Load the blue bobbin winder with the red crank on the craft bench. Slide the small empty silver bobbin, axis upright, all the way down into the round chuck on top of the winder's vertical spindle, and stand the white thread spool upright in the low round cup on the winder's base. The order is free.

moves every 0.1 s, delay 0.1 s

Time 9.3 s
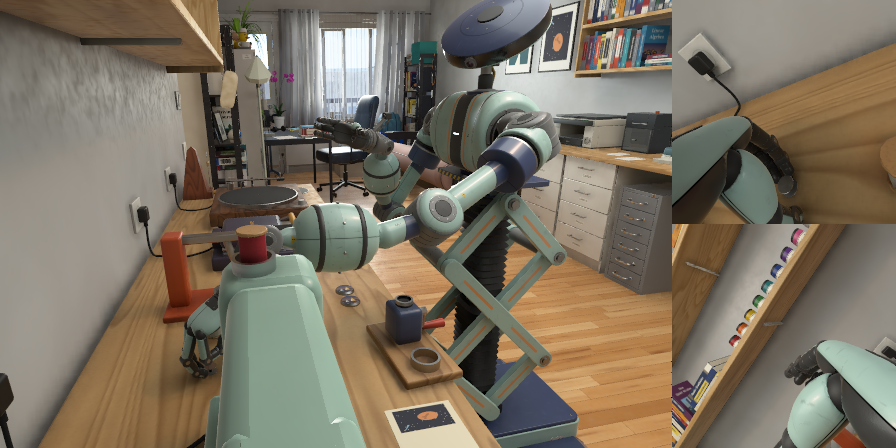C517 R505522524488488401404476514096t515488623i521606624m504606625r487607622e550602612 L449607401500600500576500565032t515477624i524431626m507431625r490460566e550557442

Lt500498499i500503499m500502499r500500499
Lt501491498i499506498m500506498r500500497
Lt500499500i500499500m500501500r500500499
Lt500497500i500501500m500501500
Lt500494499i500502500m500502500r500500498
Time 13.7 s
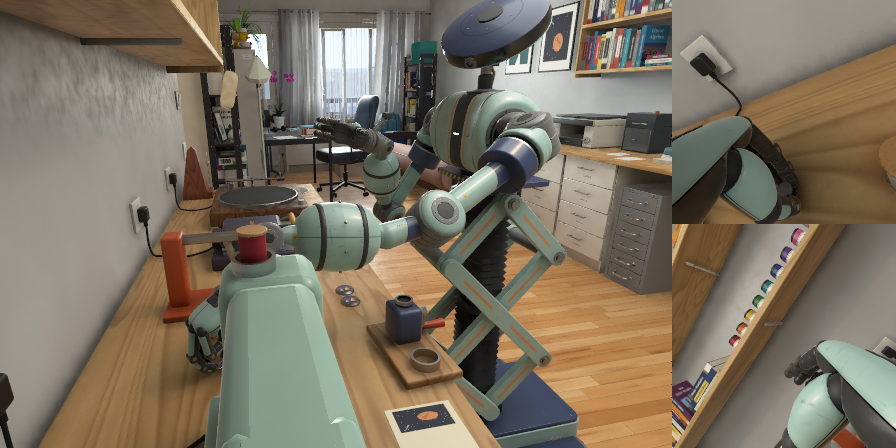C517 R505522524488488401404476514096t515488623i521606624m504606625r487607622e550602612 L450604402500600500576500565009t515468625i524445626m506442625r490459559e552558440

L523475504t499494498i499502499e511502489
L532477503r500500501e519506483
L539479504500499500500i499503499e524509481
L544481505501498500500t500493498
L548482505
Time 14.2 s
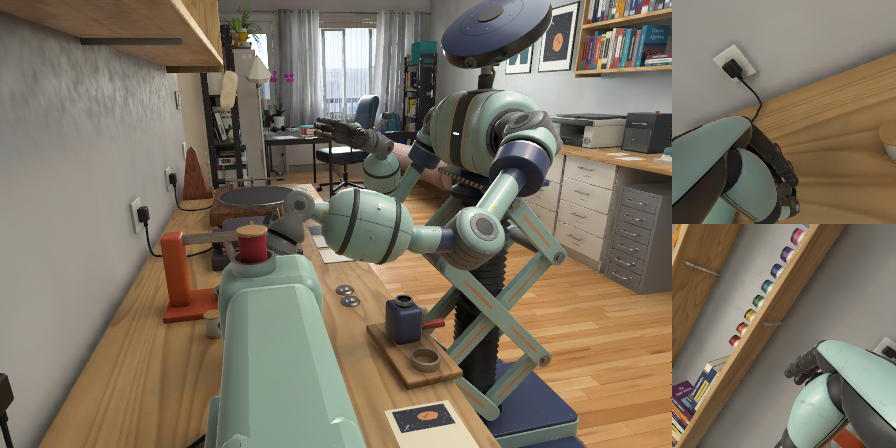C517 R505522524488488401404476514096t515488623i521606624m504606625r487607622e550602612 L467592404499600499575501567009t514468624i524445626m506442626r490459560e569565427

L551483505501499500500r500500499
L553484505501498499500
L552486505
L551487506501499499500
L553487506e536493485
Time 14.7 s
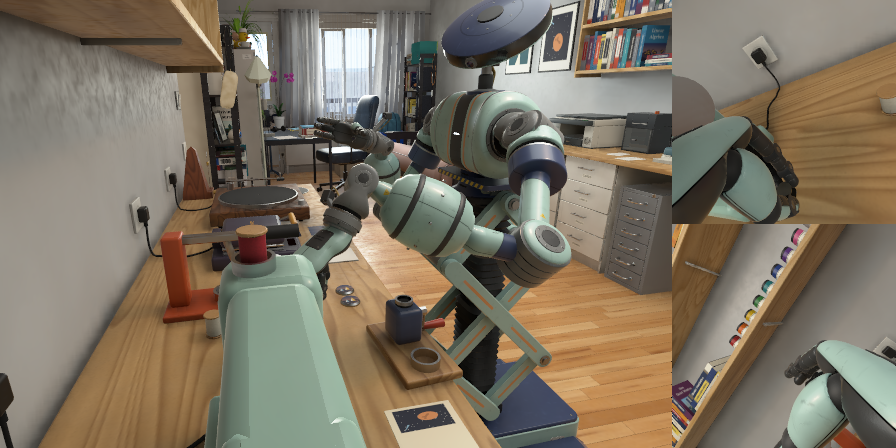C517 R505522524488488401404476514096t515488623i521606624m504606625r487607622e550602612 L495584407499600499573501568009t514468624i524445626m506442626r490459559e592566416

L554488506501499499500
L553489506
L552492506501499500500
L549494506
L544497507501499499500e529493498
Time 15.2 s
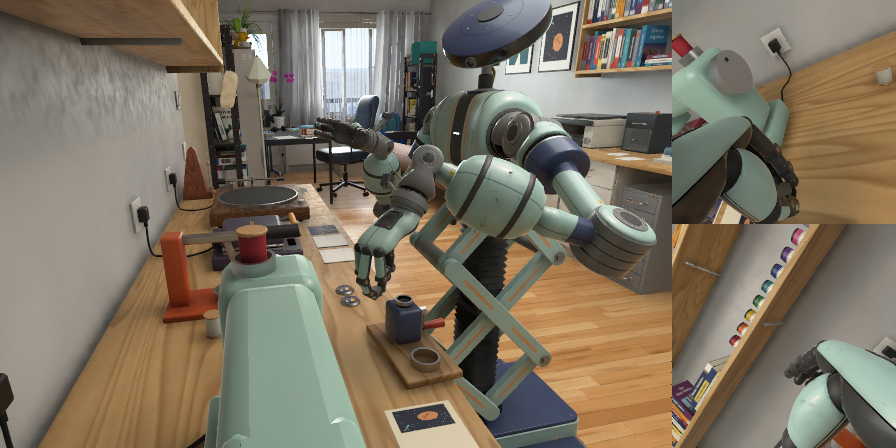C517 R505522524488488401404476514096t515488623i521606624m504606625r487607622e551602613 L522578411499600499572501569009t514468624i524445626m506442626r490459559e619556408

L536499507e518505503
L528501506e511508504
L519502504e505504502
L510501502
Lt501494499
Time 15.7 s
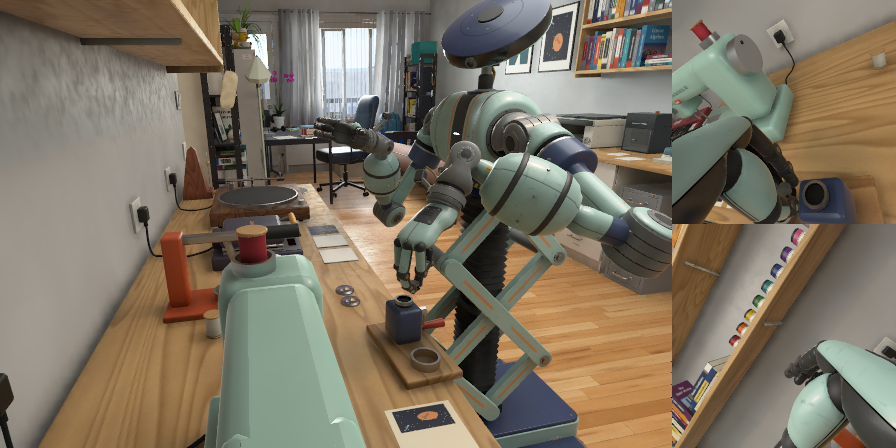C517 R505522524488488401404476514096t515488623i521606624m504606625r487607622e550602612 L534578414500600500572500570009t514468624i524445626m506442626r490459559e629561411

Lr500500501
hold
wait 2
L503500500
hold
L503500500
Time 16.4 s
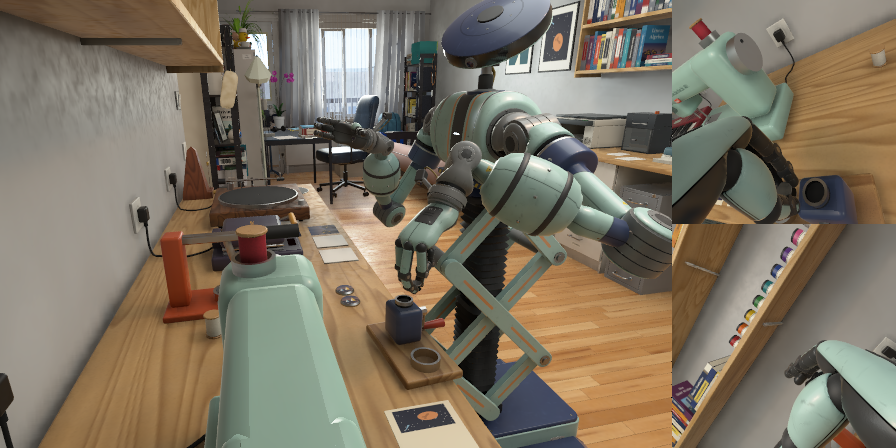C517 R505522524488488401404476514096t515488623i521606624m504606625r487607622e550602612 L534579414500600500572500570009t515468625i524445626m506442626r490459560e629560411

hold
hold
L498504505
L494508509
L494508508
L497508505
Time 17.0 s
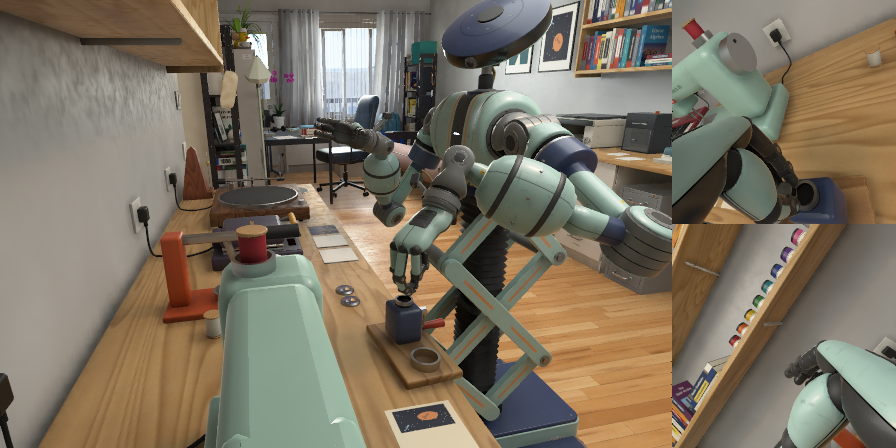C517 R505522524488488401404476515096t515488623i521606624m504606625r487607622e550602612 L531581417500600500572500570009t515468625i524445626m506442626r490459560e627559410

L499508503
L501507501
L503504500
hold
hold
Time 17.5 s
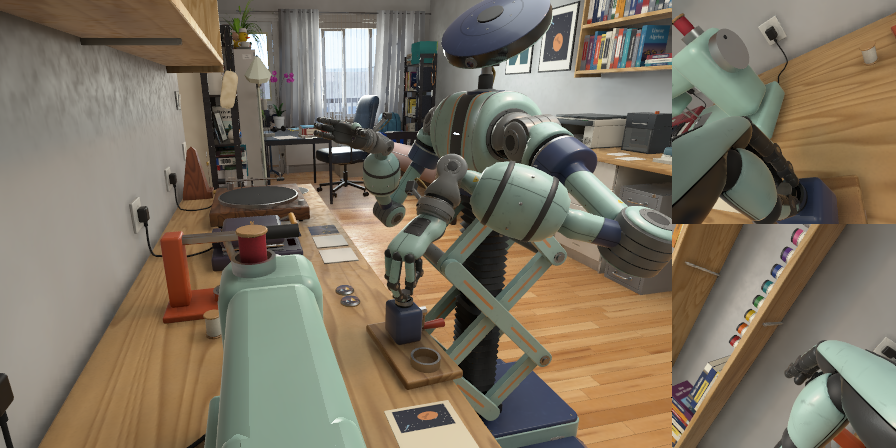C517 R505522524488488401404476514096t515488623i521606624m504606625r487607622e550602612 L530584418500600500572500570009t515468625i524445626m506442626r490459560e627560410

L503500500t500497499i500501499m500502499
L503501500t499500500i500501500m500501500
Lt500501500i500499500m500499500
L503501500
L503502500t501501500i500498500m500498500
L504503500i500497500m500498500
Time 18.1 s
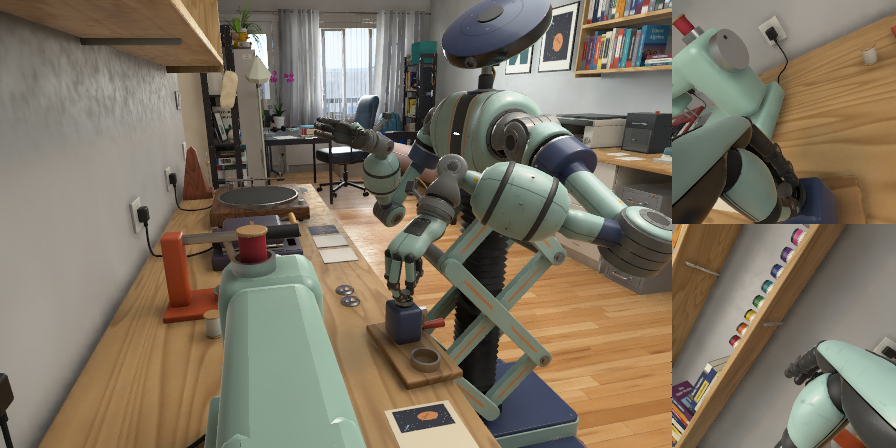C517 R505522524488488401404476515096t515488623i521606624m504606625r487607622e550602612 L530584418500600500572500570012t514470625i524445626m506441626r490459560e627560410

Lt500505499i500493500m500494500
L504504500t500507499i501487500m500490500r500501503
Lt500509500i500485500m500485500r500501504
Lt500506500i500479500m500485500r500501505
Lt500502500m500490500
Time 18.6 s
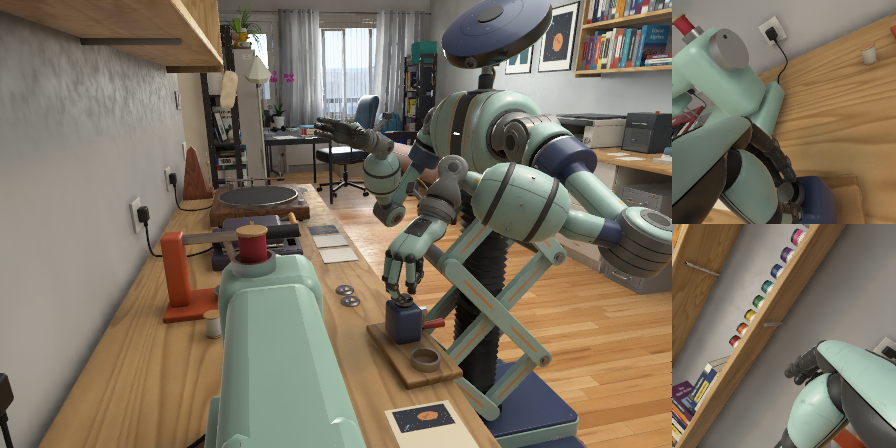C517 R505522524488488401404476514096t515488623i521606624m504606625r487607622e550602612 L531586418500600500572500570036t515478625i524429625m506426625r490460564e627560411

L502498500i500497500m500501500r500500502
L503493501i500505501m500505501
L504489500
L504487499
L503486499
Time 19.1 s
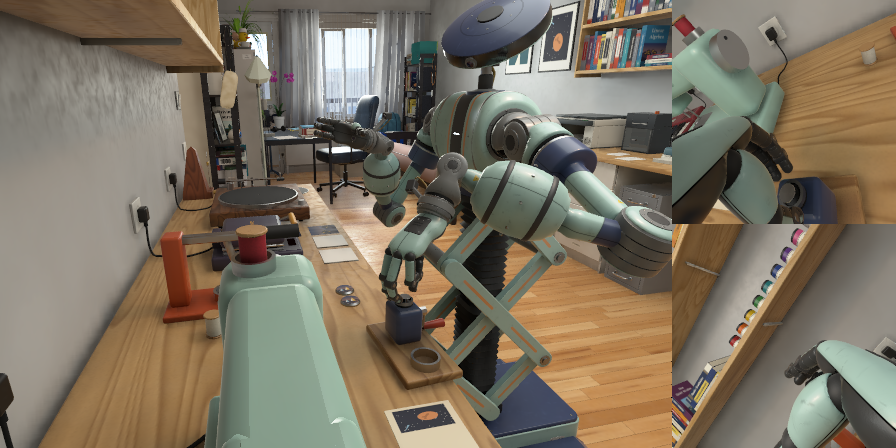C517 R505522524488488401404476515096t515488623i521606624m504606625r487607622e550602612 L531582418500600500572500570035t515478624i523428626m506428626r490460566e626559410

L503488500
L503491500
L503495500
hold
hold
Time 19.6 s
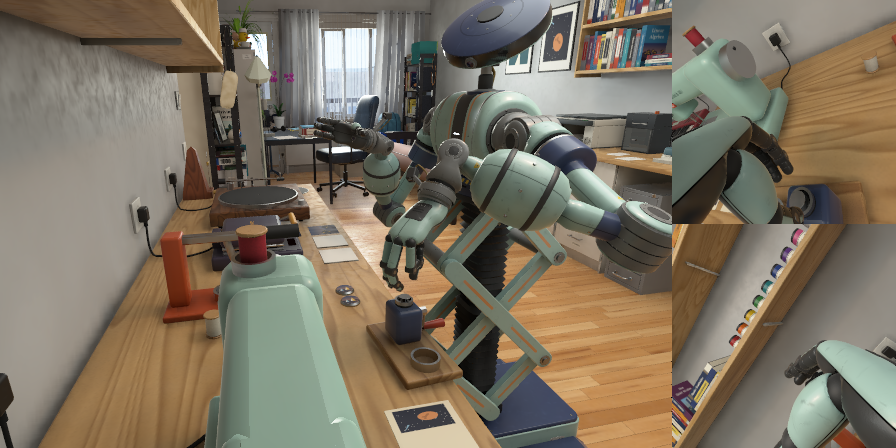C517 R505522524488488401404476514096t515488623i521606624m504606625r487607622e550602612 L531578418500600500572500570035t515478624i523428626m506428626r490460566e625557409

hold
Lt500503501i500495501m500504497
Lt500513502i498484502m499517486
Lt500524501i495475500m499527468
Lt501528498i494476498m500522458
Lt500522497i494481496m501511465
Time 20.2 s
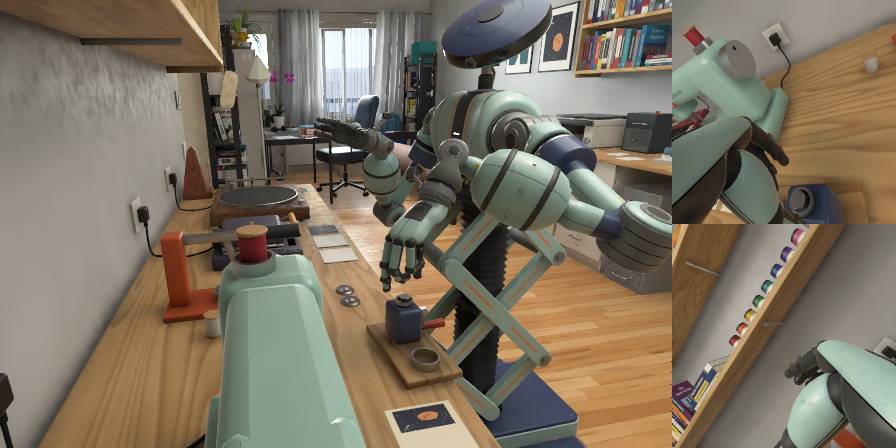C517 R505522524488488401404476514096t515488623i521606624m504606625r487607622e550602612 L531578418500600500572500570055t515500626i519405626m505455594r490460566e625557409

Lt500512497m501503484
Lm501501494
Lm500500497
Lm500499497
Lm500499498
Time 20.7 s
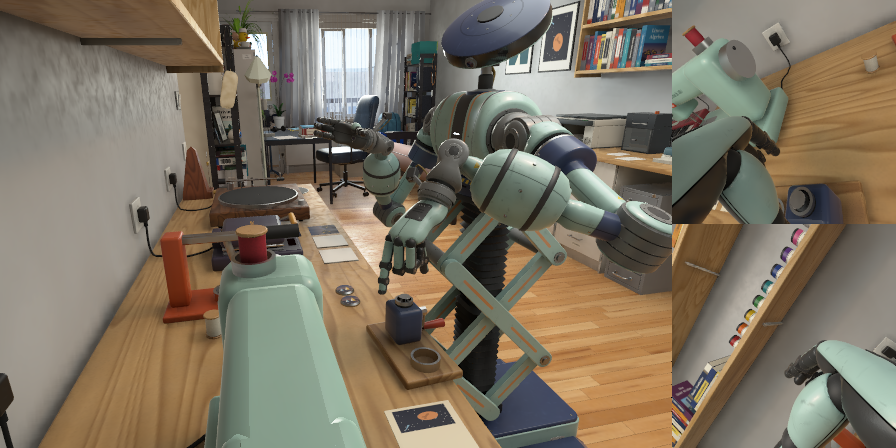C517 R505522524488488401404476514096t515488623i521606624m504606625r487607622e550602612 L531578418500600500572500570071t515512623i516394624m506457575r490460566e625557409

hold
L503495499t500491502i499509502
L501487499t500488502i499513502
L494481500502499503500t501486501i500515501
L484479501505497506500t500488500i500512500
L472484501507496509500t500490500i500510500
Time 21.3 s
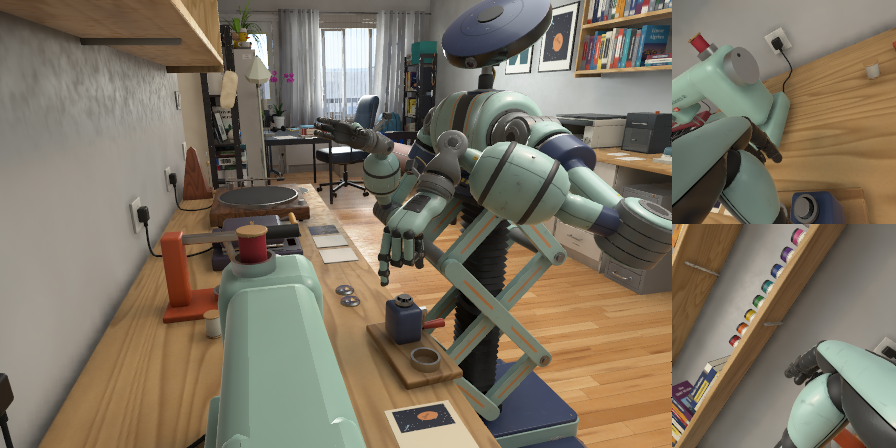C517 R505522524488488401404476515096t515488623i521606624m504606625r487607622e550602612 L527572418497600502571501570051t515499625i515409625m506456574r490460566e620554408

L461492501509496511500i500505500
L456500502509495512500t500494500i500505500
L453505503509495512500i500504500
L454509503509496512500
L455513503508496511500t500500499
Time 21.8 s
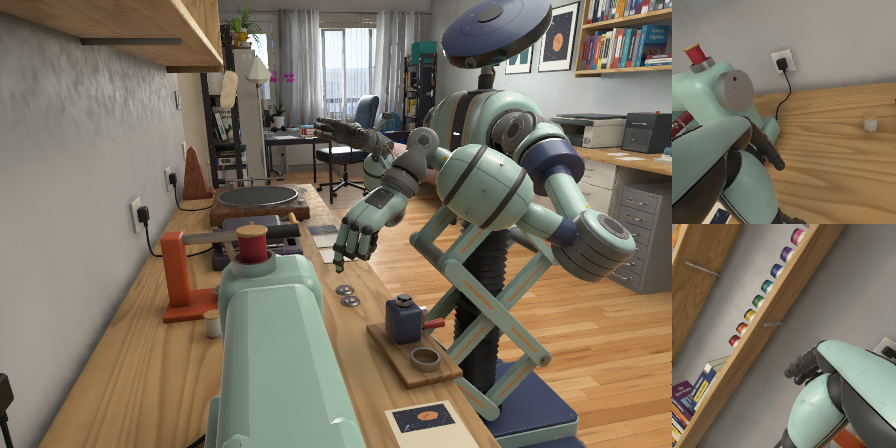C517 R505522524488488401404476515096t515488623i521606624m504606625r487607622e550602612 L500571420475595519564502577036t515489624i515419625m506456574r490460566e602565413

L454516503508495511500t500495500i500506500m500500498r500500499
L454516503508495511500t500499500i500501500m500501500r500500501
L455518504507496510500t500499500i500499500m500500501
L456519504507496510500m500500501r500500501
L456520503507496510500
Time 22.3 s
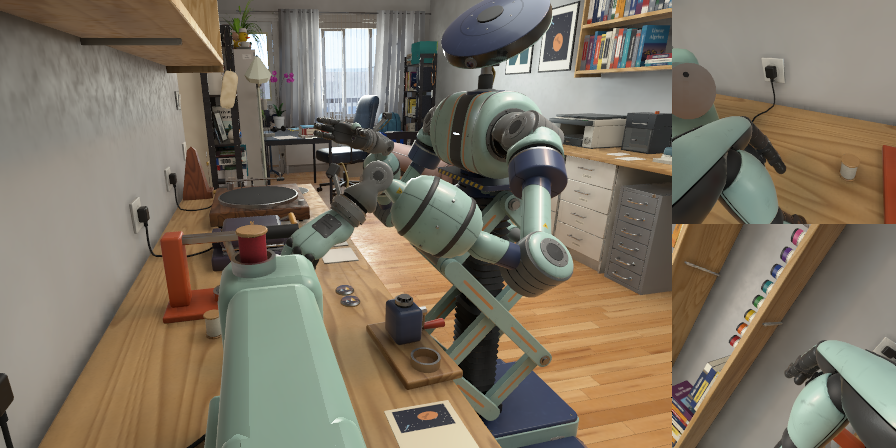C517 R505522524488488401404476515096t515488623i521606624m504606625r487607622e550602612 L476579421458586528558501582033t515487624i515421626m506457574r490460566e586575424

L458521503506496509500
L461521504505497508500
L467518504504497506500e472502522
L475514503503498505500
L482512502502498504500
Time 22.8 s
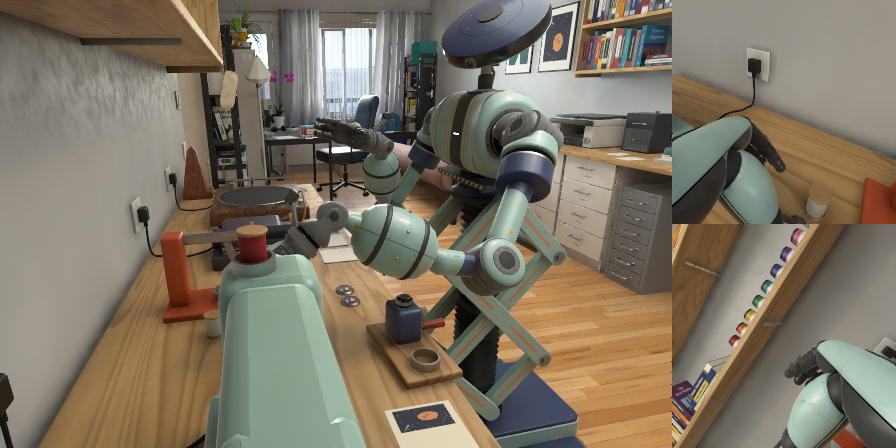C517 R505522524488488401404476515096t515488623i521606624m504606625r487607622e550602612 L453589423445577534553500585034t515487624i515420626m506457574r490460566e573578434

L489509502
L496504501
hold
hold
L498507503
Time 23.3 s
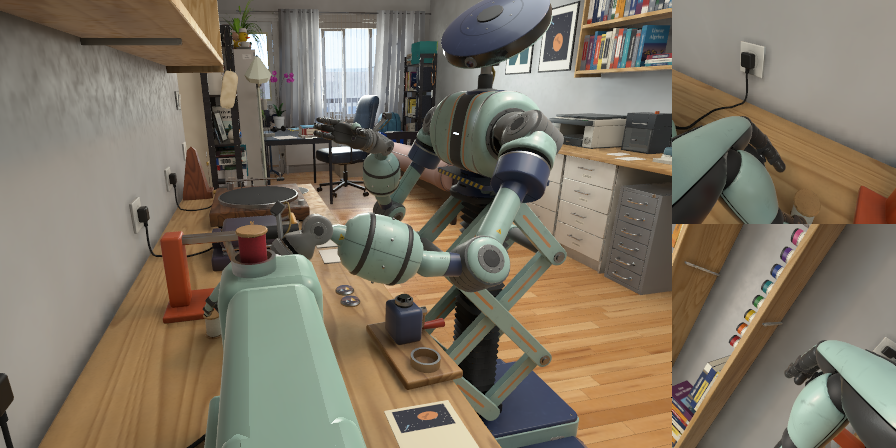C517 R505522524488488401404476515096t515488623i521606624m504606625r487607622e550602612 L449592423443575534552501585034t515487624i515420626m506457574r490460566e571579436

L493514506
L491517508
L492515507
L494513506
L497509504
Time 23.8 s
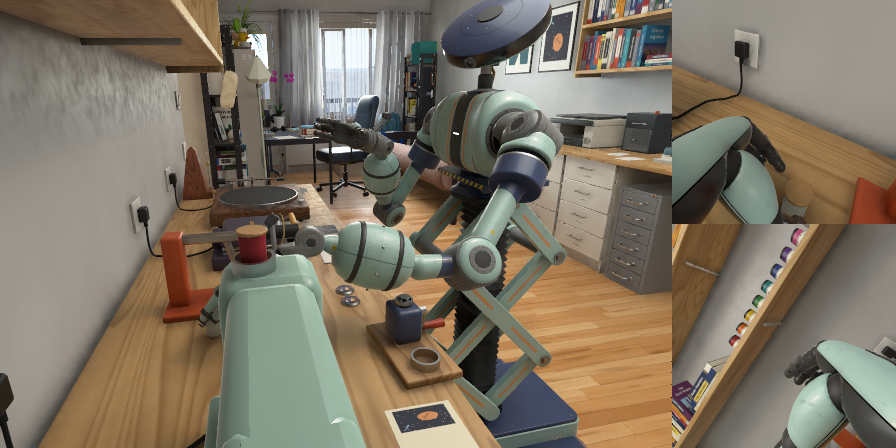C517 R505522524488488401404476515096t515488623i521606624m504606625r487607622e550602612 L444600426443575534552500585034t515487624i515420626m506456574r490460566e568580441

L499505502
hold
hold
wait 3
L502498501
hold
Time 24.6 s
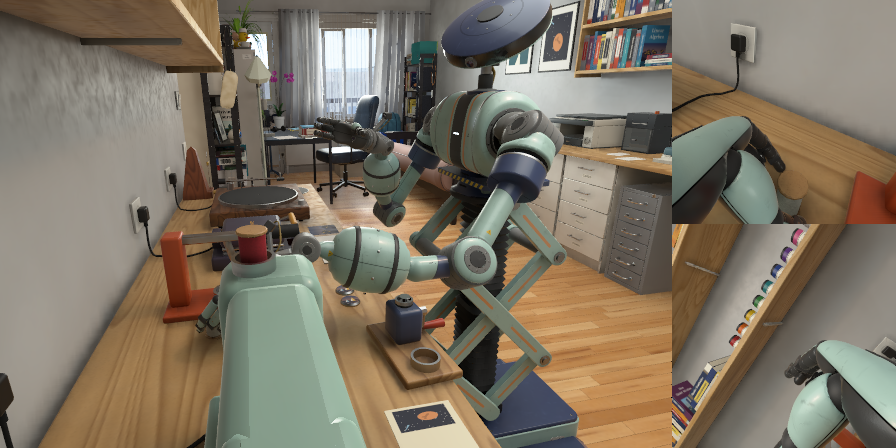C517 R505522524488488401404476514096t515488623i521606624m504606625r487607622e550602612 L443602427443575534552501586034t515487624i515420626m506456574r490460566e567581442

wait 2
Lt500496500i500504500
Lt500495500i500505500
Lt500495500i500505500
Lt500496500i500505500
Lt500496500i500506500
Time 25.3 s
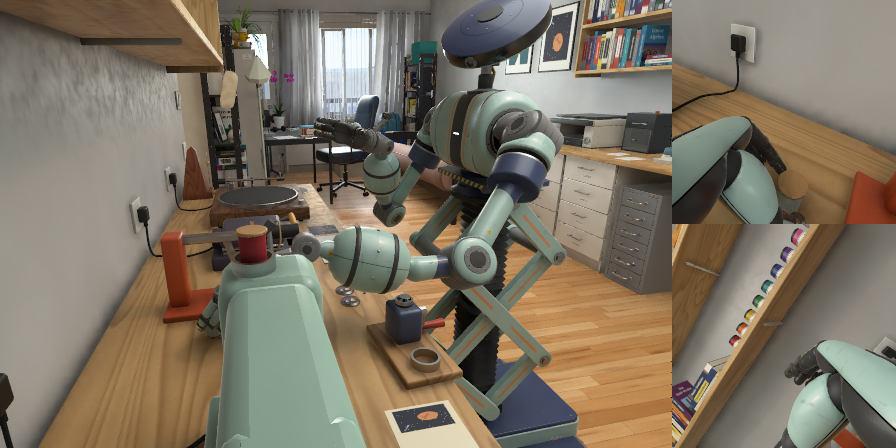C517 R505522524488488401404476515096t515488623i521606624m504606625r487607622e550602612 L443602427443575534552501586026t515482624i515425626m506457574r490460566e567581442

Li500506500
Lt500497500i500506500
Lt500497500i500506500
Lt500496500i500506500
Lt500496500i500506500
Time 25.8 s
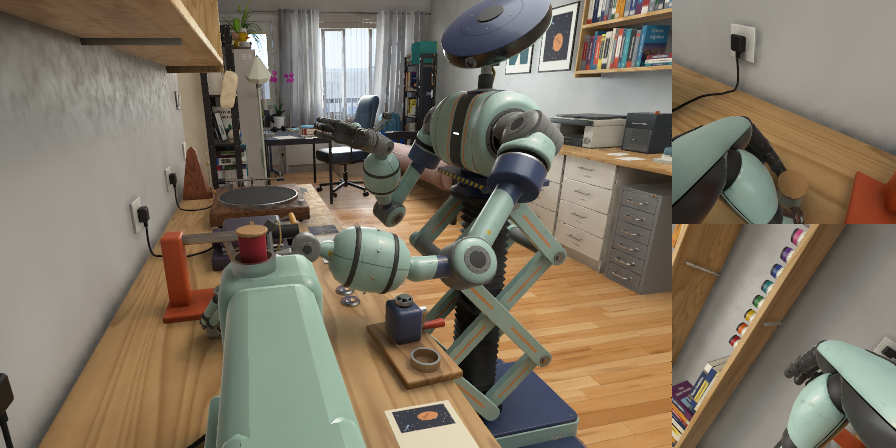C517 R505522524488488401404476514096t515488623i521606624m504606625r487607622e550602612 L443602427443575534552501586018t515478624i515433626m506457574r490460566e567581442

Lt500496500i501506500
Lt500499500i500504499
Lt500493498i501508497m500500498r500500498
Lt501487497i502513495m500500497r500500497
Lt501485496i502513495m500500497r500500497
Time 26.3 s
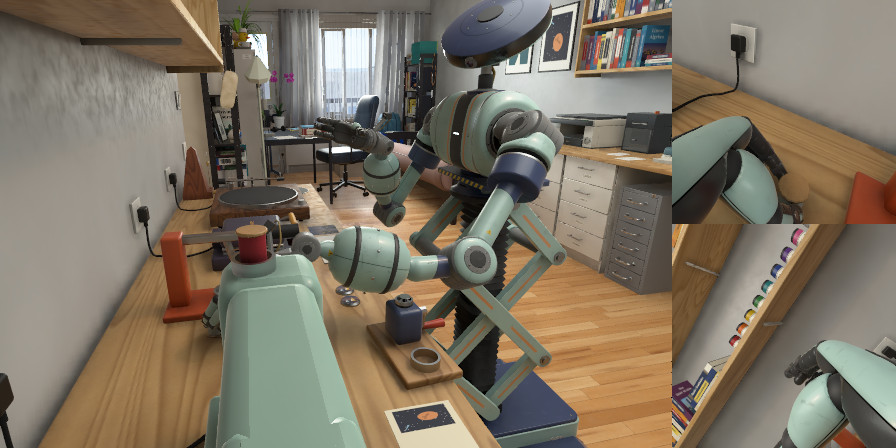C517 R505522524488488401404476514096t515488623i521606624m504606625r487607622e550602612 L443602427443575534552501586015t515476624i515437625m506456573r490460565e567581442

Li502513496m500500497r500500497
Lt501485496m500500497r500500497
Lt501485497m500500497r500500497
Lt501486497m500500497r500500497
L502493500
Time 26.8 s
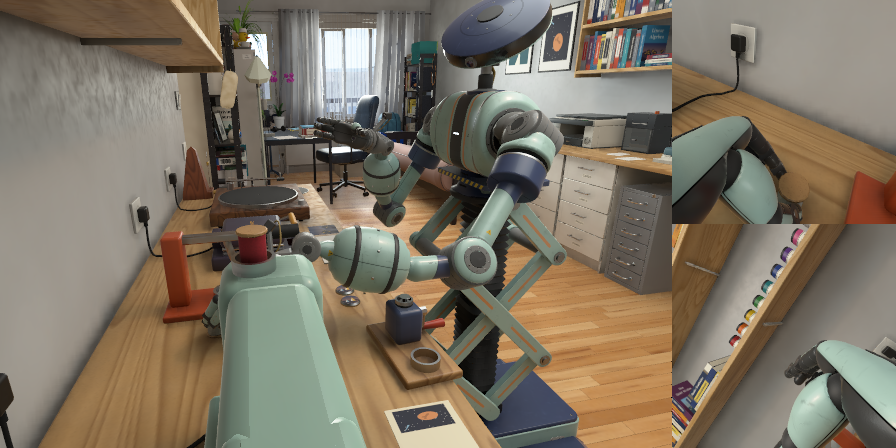C517 R505522524488488401404476514096t515488623i521606624m504606625r487607622e550602612 L443602427443575534552501586014t515475624i515437625m506456569r490460561e567581442

L504484499i502514496m500500497r500499497
L510477496501499500500
L520474491501497500500m500500497r500499498
L531476485500496500500
L541480480500496500500m500499498r500499499
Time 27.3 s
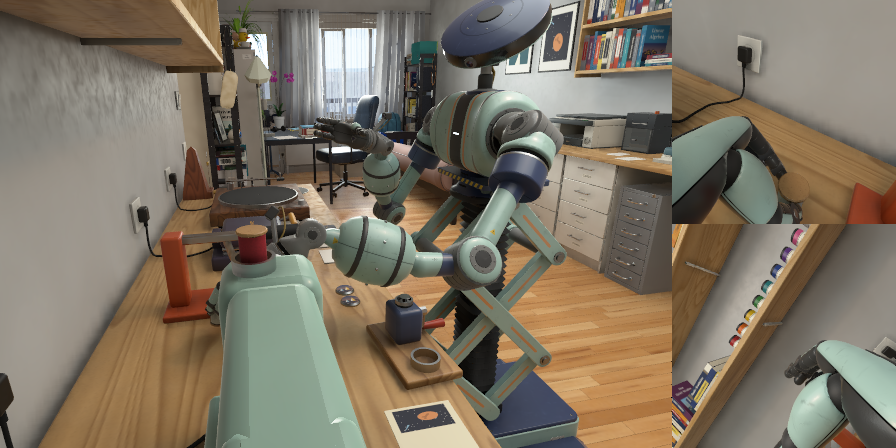C517 R505522524488488401404476514096t515488623i521606624m504606625r487607622e550602612 L449592424442574533549500587014t515475624i515437625m507456565r490459557e572580437

L549486478500497500500e531501479
L551490478500497500500e535500479
L552492478500497500500e537500481
L552494478501497500500e538499484
L552496479501497500500e539497486
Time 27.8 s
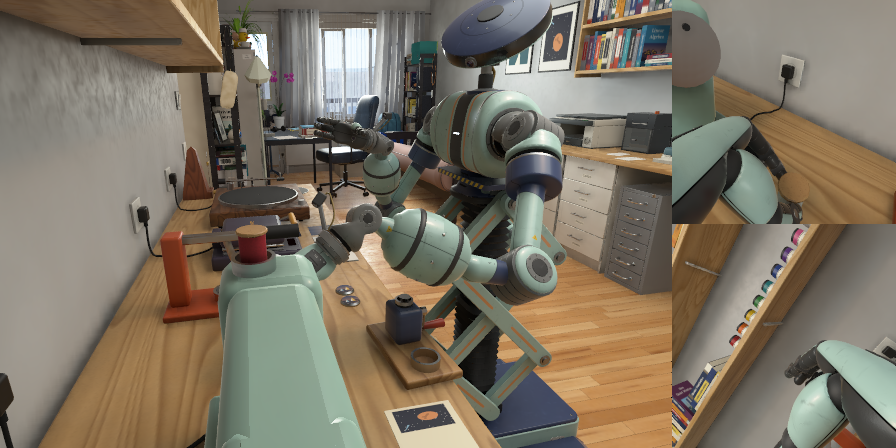C517 R505522524488488401404476514096t515488623i521606624m504606625r487607622e551602612 L475585412439574528543501590014t515475624i515437625m507455563r490458556e597581425

L553497479500497500500
L553498480500497500500
L553498481
L554500482500498499500
L554501483500498499500
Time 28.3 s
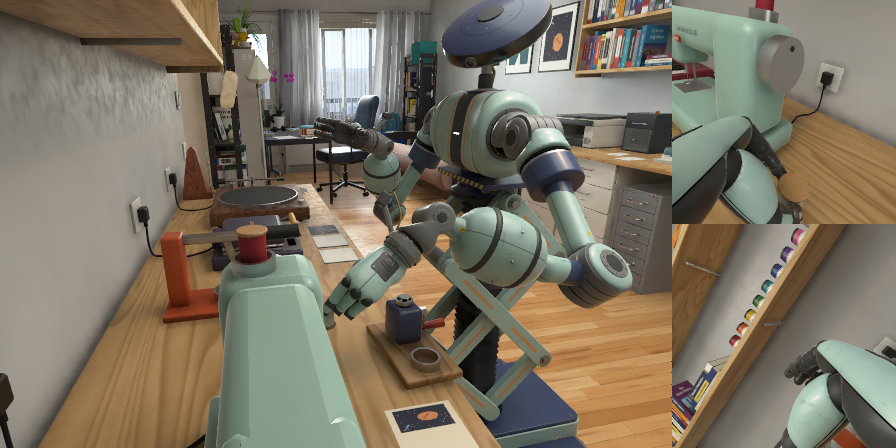C517 R505522524488488401404476514096t515488623i521606624m504606625r487607622e551602613 L503584401438574525538501592014t515475624i515437625m507455563r490458556e625578421

L554503485501498500500
L554505487501498500500
L550507490
L544508493500499500500
L535509498500499500500
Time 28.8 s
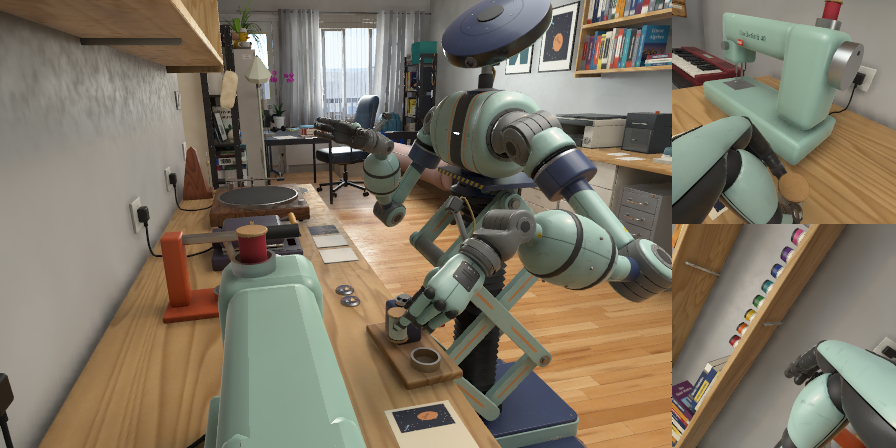C517 R505522524488488401404476514096t515488623i521606624m504606625r487607622e551602613 L531586395437574523535500594014t515475624i515437625m507455563r490458556e648582432

L526511502
L517508503
L508503502
hold
L501500500
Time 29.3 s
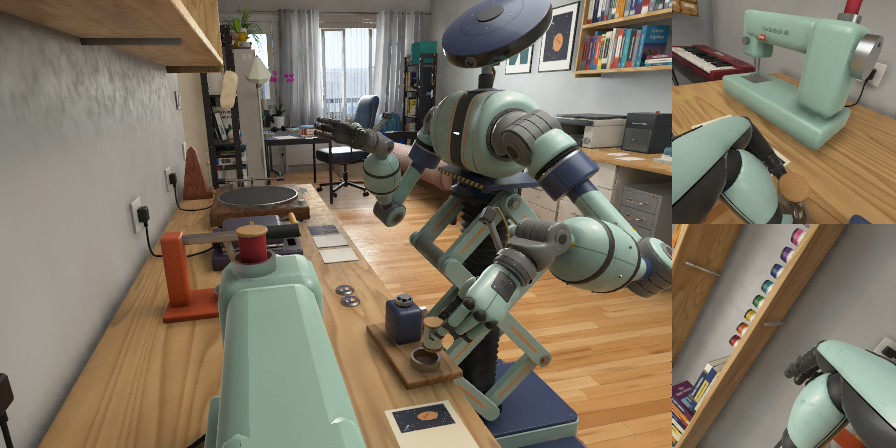C517 R505522524488488401404476514096t515488623i521606624m504606625r487607622e551602613 L541590395437574523534500594014t515475624i515437625m507455563r490458556e654584437

hold
hold
hold
L501500500
hold
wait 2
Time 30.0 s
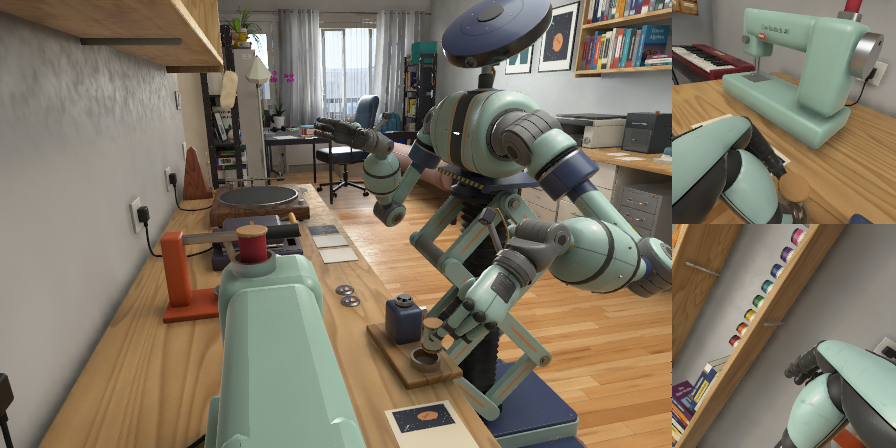C517 R505522524488488401404476514096t515488623i521606624m504606625r487607622e551602612 L541590395437575523534500594014t515475624i515437625m507455563r490458556e654584437

L501500501
L499502501
L498503501
L498503500
L498503500
L499503501
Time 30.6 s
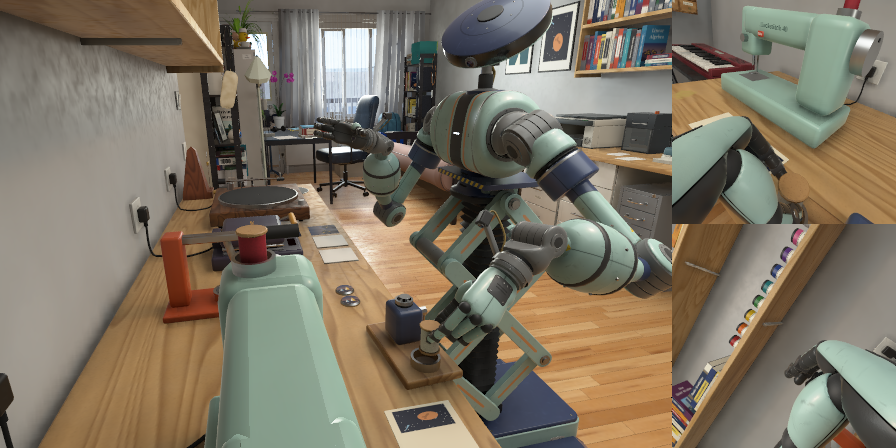C517 R505522524488488401404476515096t515488623i521606624m504606625r487607622e551602612 L539592395437575523534500594014t515475624i515437625m507455563r490458556e653584437

L500503501
L501503500e493499494
L501503500e493499494
L501504501e492501495
L501504501e492502496
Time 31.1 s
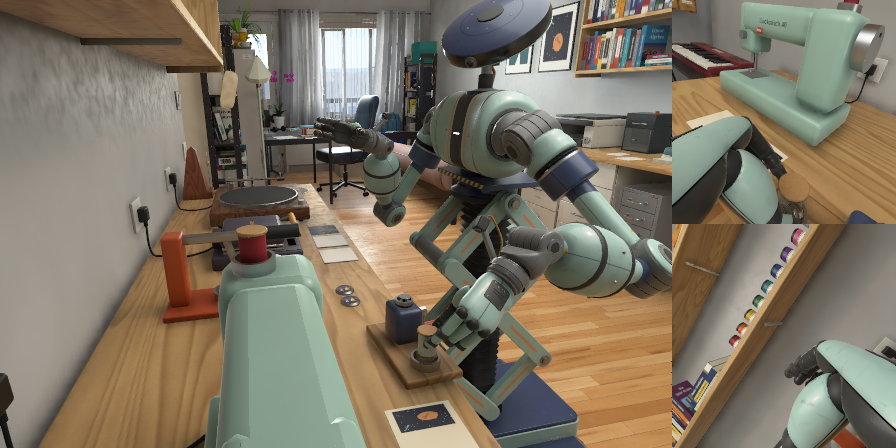C517 R505522524488488401404476514096t515488623i521606624m504606625r487607622e551602612 L539594395437575523534500594014t515475624i515437625m507455563r490458556e653585437

L502504500e492501496
L502504500e492501496
L501505500e492502496
L501504500e491502496
L501503500e492501496
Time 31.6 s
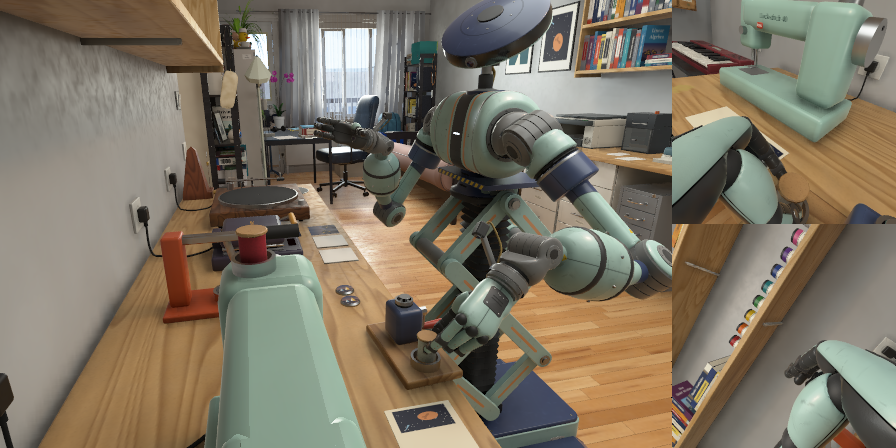C517 R505522524488488401404476515096t515488623i521606624m504606625r487607622e550602612 L539597396437574523534500594014t515475624i515437625m507455563r490458556e653585438

L502503500
L502503500
L501503501
L501503501
L501499500
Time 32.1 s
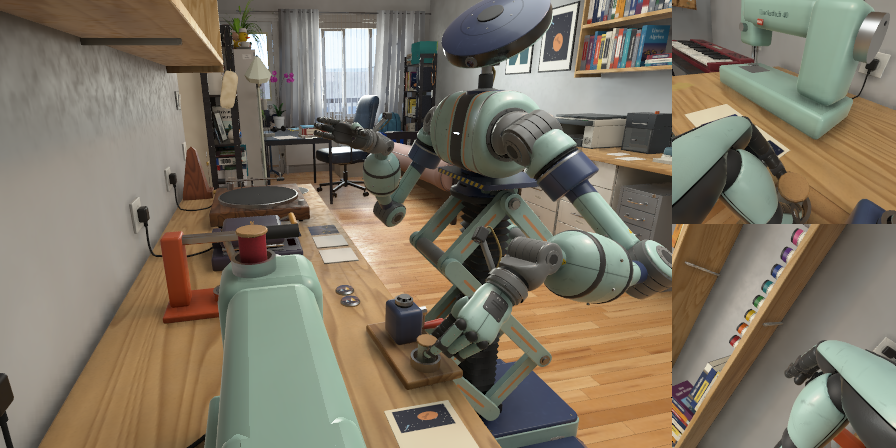C517 R505522524488488401404476514096t515488623i521606624m504606625r487607622e551602612 L539598395437574523534501594014t516475624i515437625m507455563r490458556e653586439

R501499500
hold
hold
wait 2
Lt501489497i502510497r500499500
Lt500496499i500503499
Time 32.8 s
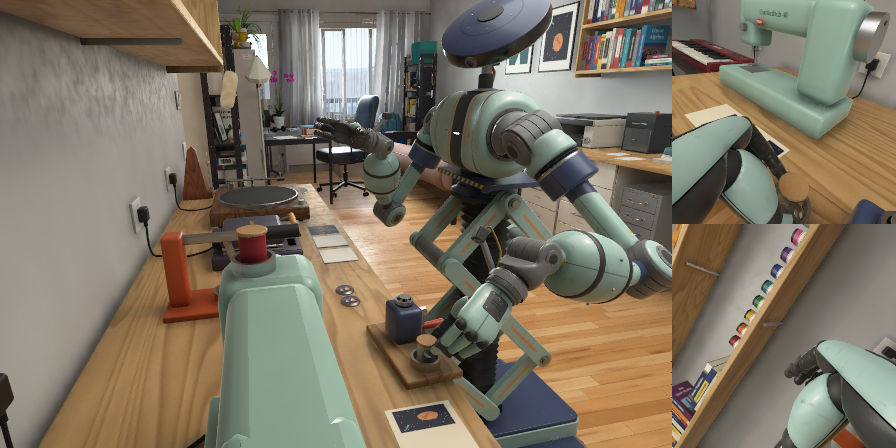C517 R505522524488488401404476515096t515488623i521606624m504606625r487607622e551602613 L539598395437575523534500594014t516475624i515437625m507455563r490458556e653586439

Lt500501500i500499500r500501500
Lr500501500
Lt500501500
Lt500501500i500499500
Lt500503500i500497500
Lt500507500i500491500m500500502r500501503
Lt500509500i500488500m500503504r500501505
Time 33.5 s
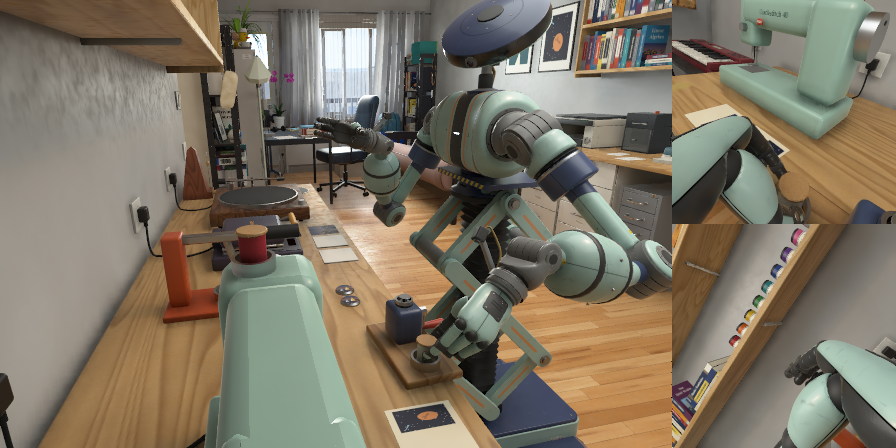C517 R505522524488488401404476515096t515488623i521606624m504606625r487607622e551602613 L539598395437575523534500594021t515480624i515432626m507455564r490458557e653586439

Li500490500m500502508r500501506
Lt500503500m500501507r500501506
Lm500499506r500501505
L502498501t500499500r500500503
L506492499m500499502
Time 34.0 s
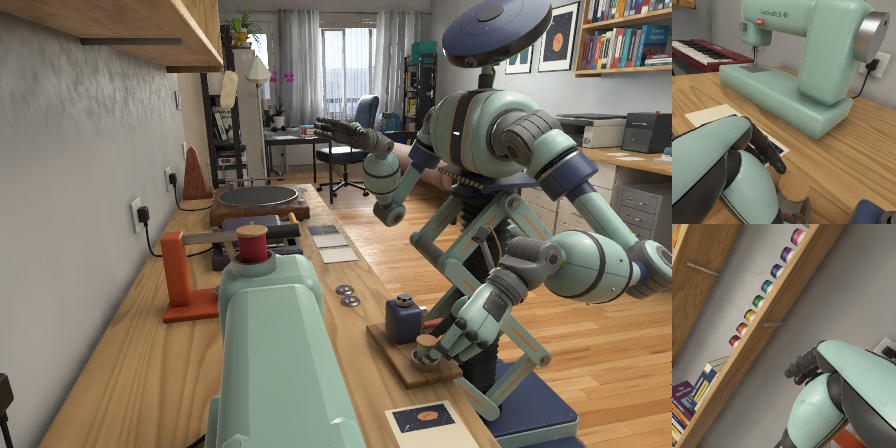C517 R505522524488488401404476514096t515488623i521606624m504606625r487607622e551602613 L539598396437575523534500594032t515486624i515422626m507457573r490460565e653586439

L511484497
L516476495
L520471493
L522471493
L521474493
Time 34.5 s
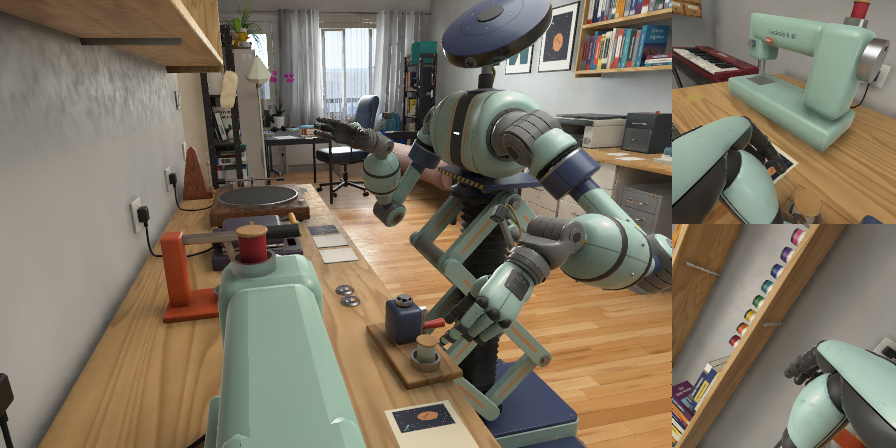C517 R505522524488488401404476514096t515488623i521606624m504606625r487607622e551602613 L547585393437575523534500594031t515485624i515422626m507456574r490460566e658581438

L518478494
L514483495
L508491497
L503497499
L501499500
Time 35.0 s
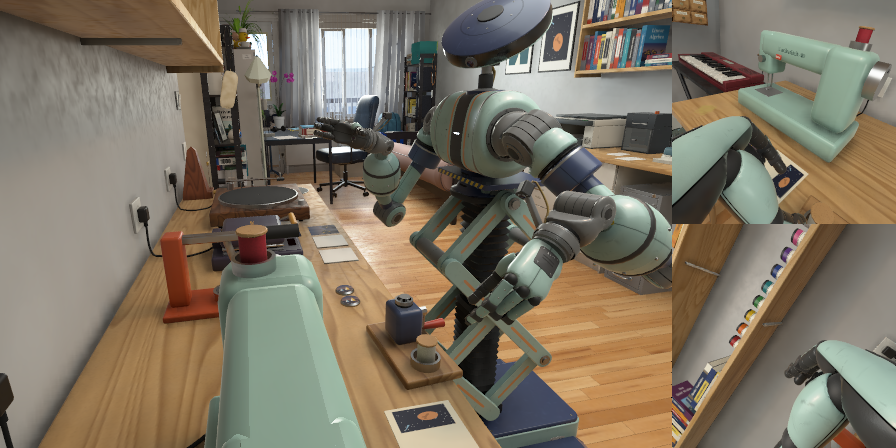C517 R505522524488488401404476514096t515488623i521606624m504606625r487607622e551602613 L553578390437575523534500594031t515485624i515422626m507456574r490460566e660579437

hold
hold
hold
hold
hold
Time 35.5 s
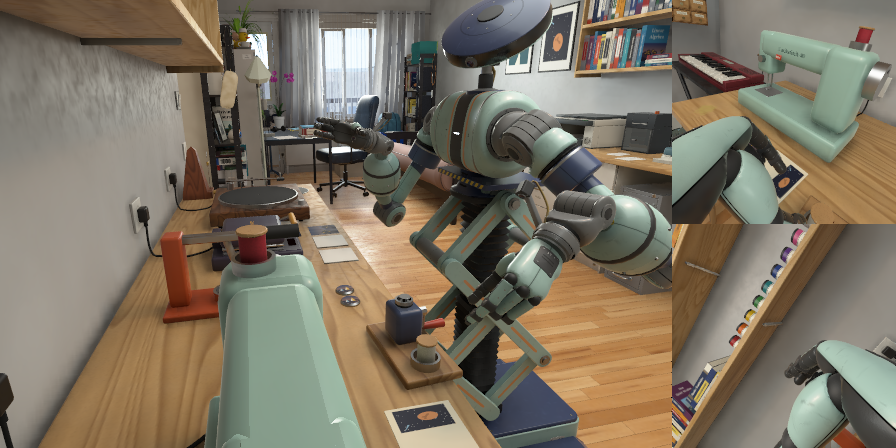C517 R505522524488488401404476515096t515488623i521606624m504606625r487607622e551602613 L553578390437575523534500594031t515485624i515422626m507456574r490460566e660579437

hold
hold
hold
hold
hold
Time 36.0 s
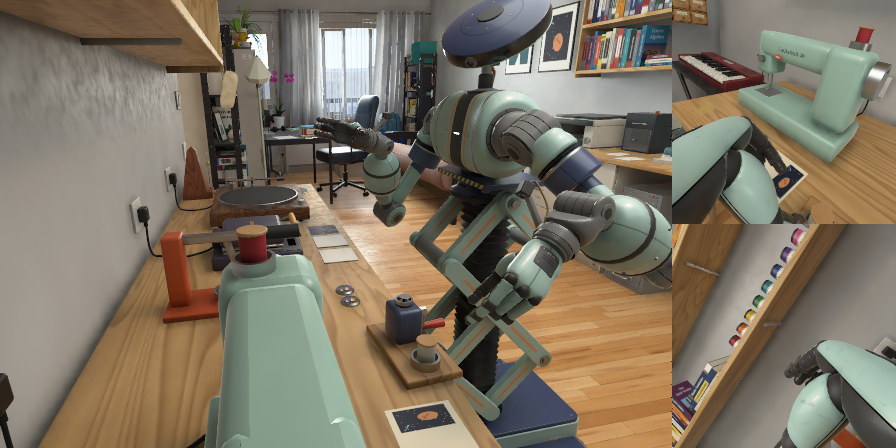C517 R505522524488488401404476515096t515488623i521606624m504606625r487607622e551602613 L553578390437575523534500594031t515485624i515422626m507456574r490460566e660579437

done
